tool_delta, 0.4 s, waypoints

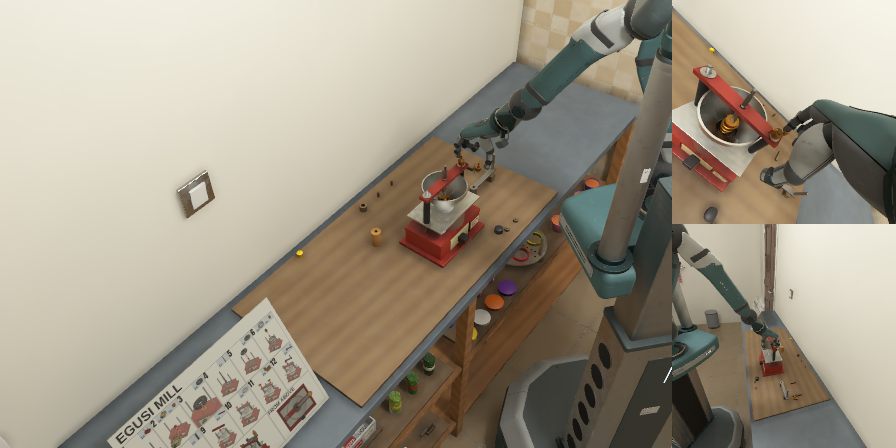R 266 1131 1326, 0 100 0, -78 0 62, 45, tips 16 8 124, 16 92 126, 6 44 74. Base. Camera 1378, -6 71 70, 100 8 0

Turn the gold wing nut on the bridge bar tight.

R495485500500500502497t500500500i498494499m500500500 B500500500
